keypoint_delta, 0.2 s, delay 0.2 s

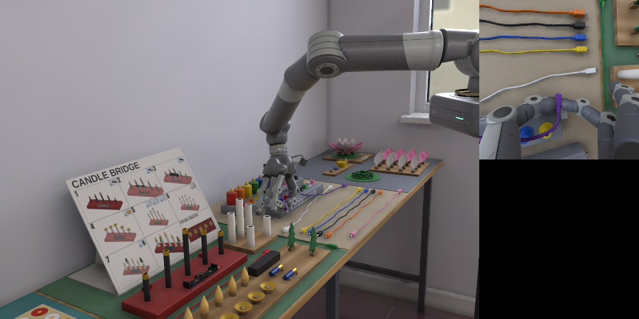R 128 527 1512, 7 94 -33, -65 -20 -73, 5, tips 0 -16 157, 30 99 174, 0 12 159, -30 99 174. Base. Camera 570, -1 23 97, 100 4 0

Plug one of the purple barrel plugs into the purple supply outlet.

R511427495477508543501513541t500520488i500497502m500471479r500497501
